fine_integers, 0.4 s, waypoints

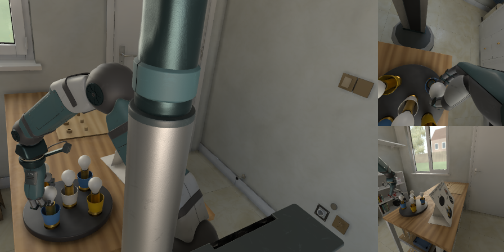R 533 187 161, 47 -37 -80, -63 49 -60, 38, tips 15 19 125, 22 72 126, 4 72 125. Base. Camera -235 280 796, 71 -55 -44, -55 -82 14
53286,18677,16092,-12086,24696,-8265,3810,1478,1915,12462,2186,7236,12557,390,7214,12497,0,0,0

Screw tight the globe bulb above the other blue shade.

53540,18872,15949,70,29819,-10076,2315,1640,3311,12241,2075,6285,12364,417,6858,12416,0,1,0
